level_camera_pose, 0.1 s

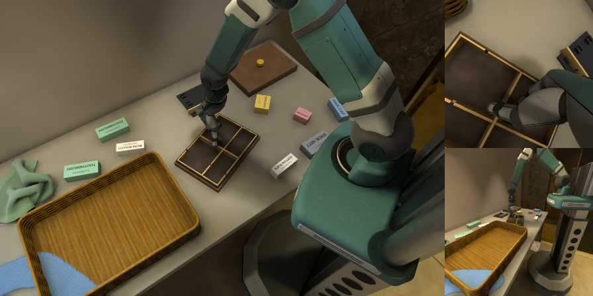R -5 831 583, 42 79 -45, -53 62 58, 0, tips 51 37 121, 20 45 120, 5 40 64. Base. Camera 1704, 0 84 55, 100 0 0
R499708396542579455447562558000t500500500i500500500m500500500 B500500500

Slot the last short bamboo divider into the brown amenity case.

R498705401528579445465562571000t501500500
